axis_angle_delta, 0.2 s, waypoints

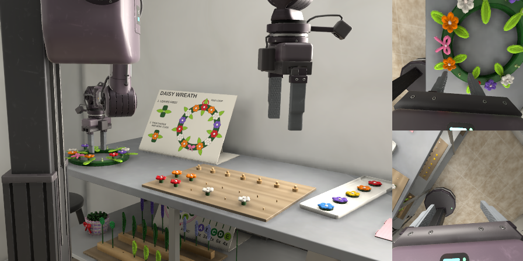R 392 -328 331, 0 0 -100, 0 -100 0, 110. L -58 587 68, 0 0 -100, 63 78 0, 49. Base. Camera 185 -999 434, 9 98 -18, 100 -9 1

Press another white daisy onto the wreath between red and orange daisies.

right position: 0.0 0.0 0.0
left position: 5.1 0.5 0.0; rotation: 0.00 0.01 -1.00 4.3; gripper: 5.2
